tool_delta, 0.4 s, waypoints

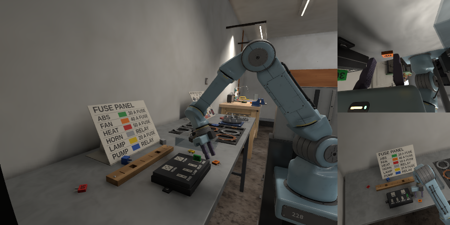R 196 289 690, 37 88 -30, 64 0 77, 41. Base. Camera 323, 0 16 99, 100 -2 0

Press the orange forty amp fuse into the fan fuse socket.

R494499506500497500500 B500500500
